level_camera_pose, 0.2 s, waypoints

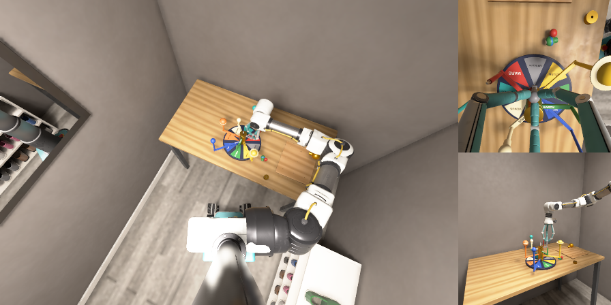R 146 1078 534, -5 100 3, -80 -2 -60, 13, tips 0 -14 198, 10 6 199, -11 7 199. Base. Camera 2026, 0 93 36, 100 0 0
R537769383495600503420498440013t500500500i500500500m500500500 B500500500

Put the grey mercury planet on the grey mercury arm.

R536770383495600503420498440000t500516495i479486490m521488491
